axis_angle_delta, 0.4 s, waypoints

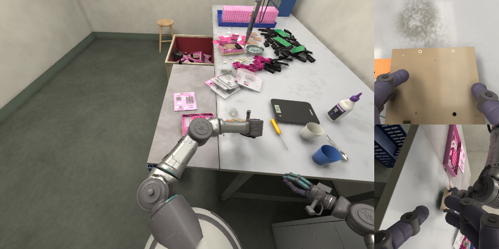R 380 -43 115, 0 91 -41, 0 41 91, 12, tips 0 -12 96, 8 12 97, -8 12 97. L 525 224 28, 49 46 -74, 62 -78 -7, 56, tips 0 35 97, 8 -28 97, -8 -39 96. Camera 28 57 611, 39 47 -79, 77 -64 0

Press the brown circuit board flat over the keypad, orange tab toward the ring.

right position: 0.0 0.0 0.0; thumb: 0.0 0.0 0.0; index: 0.0 0.1 0.0; middle: 0.0 -0.1 0.0
left position: -0.1 0.2 0.5; rotation: 0.79 0.59 0.16 0.1; gripper: 4.3; thumb: 0.0 -0.4 0.0; index: 0.0 -0.3 0.0; middle: 0.0 0.9 0.1
